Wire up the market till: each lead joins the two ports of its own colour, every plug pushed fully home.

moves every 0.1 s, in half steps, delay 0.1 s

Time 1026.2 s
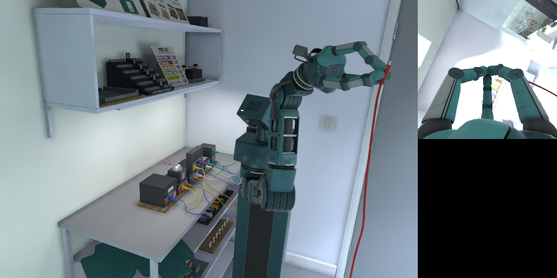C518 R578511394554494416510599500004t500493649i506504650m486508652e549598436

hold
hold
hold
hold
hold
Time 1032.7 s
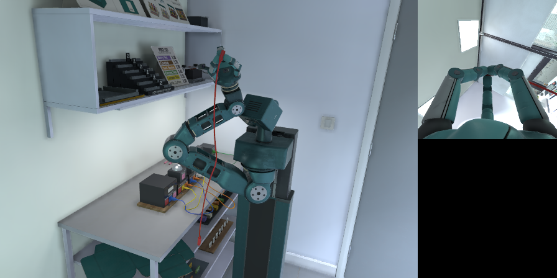C518 R507510474478453415517584449004t500493649i506504650m486508652e472594512

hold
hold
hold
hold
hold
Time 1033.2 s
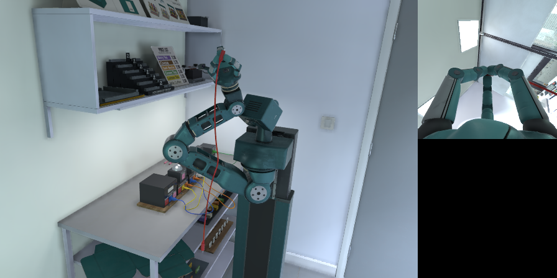C518 R507510474478453415517584449004t500493649i506504650m486508652e472594512

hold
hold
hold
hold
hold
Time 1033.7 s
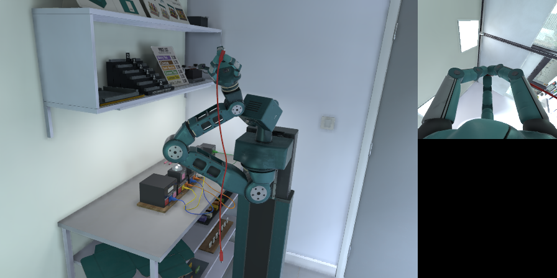C518 R507510474478453415517584449004t500493649i506504650m486508652e472594512

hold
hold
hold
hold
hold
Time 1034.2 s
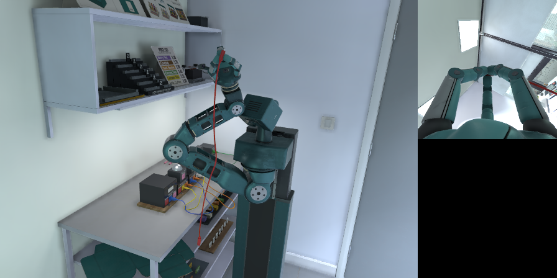C518 R507510474478453415517584449004t500493649i506504650m486508652e472594512

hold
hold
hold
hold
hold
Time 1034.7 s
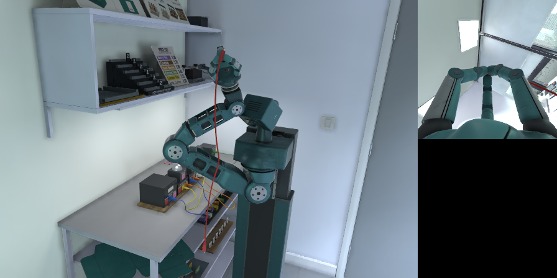C518 R507510474478453415517584449004t500493649i506504650m486508652e472594512

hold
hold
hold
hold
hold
